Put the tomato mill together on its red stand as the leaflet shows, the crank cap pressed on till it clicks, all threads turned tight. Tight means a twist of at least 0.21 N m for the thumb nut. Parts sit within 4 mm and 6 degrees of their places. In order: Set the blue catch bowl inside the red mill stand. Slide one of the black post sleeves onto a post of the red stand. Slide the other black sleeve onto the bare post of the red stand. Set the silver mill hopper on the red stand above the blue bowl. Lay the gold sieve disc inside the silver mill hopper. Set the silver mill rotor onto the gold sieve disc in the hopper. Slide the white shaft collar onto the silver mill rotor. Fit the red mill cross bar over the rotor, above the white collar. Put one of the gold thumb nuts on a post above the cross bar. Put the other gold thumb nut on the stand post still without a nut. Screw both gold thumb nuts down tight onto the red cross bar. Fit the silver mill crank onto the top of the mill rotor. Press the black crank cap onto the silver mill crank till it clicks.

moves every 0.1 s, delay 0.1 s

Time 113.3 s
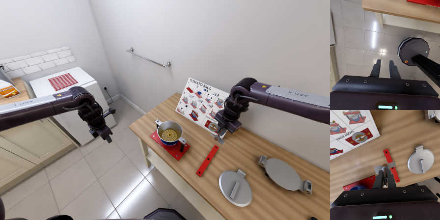C545 R576638340500600500549499413011e611545277 L423644334501600500577499436024e382549277 E504545

B502505509
hold
hold
hold
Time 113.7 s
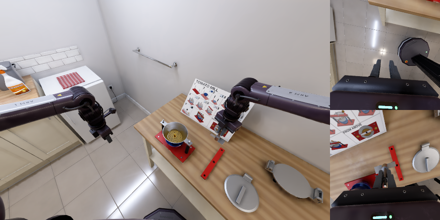C545 R576638340500600500549500413011e610545278 L423643334501600500577500436024e380549278 E504545

hold
hold
hold
hold
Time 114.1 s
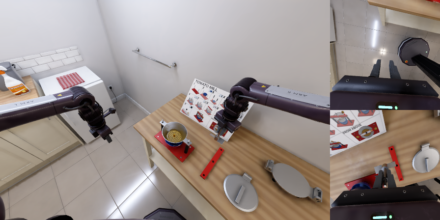C545 R575638340500600500549500413011e610545278 L422644334501600500577499436024e381549278 E504545

hold
hold
R492492500e493494506
R482483503e487486510
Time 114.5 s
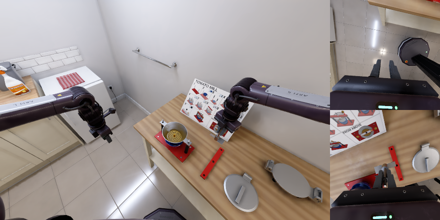C545 R574637340500600500549500413011e608544279 L422643334501600500577500436024e380550278 E504545

R471474505e479477514
R464469506e475476515
R460467507e471476516
R457469507e467477516
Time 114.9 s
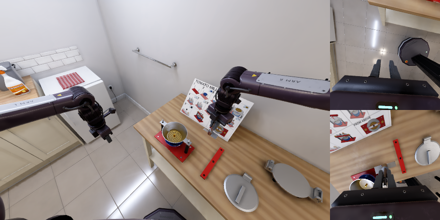C545 R559624344500600500549500413011e599534284 L422643334501600500577500436024e381549278 E504545

R454477508e464485518
R452489509e458488519
R453505509e457497520
R454518509e460511520
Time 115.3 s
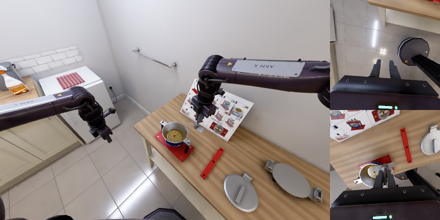C545 R538620348500600500549499413011e583528292 L422643335501600500577500436024e381550278 E504545

R456528508e462520519
R459530507501501501500e461522517
R465531506e465527514
R473530504
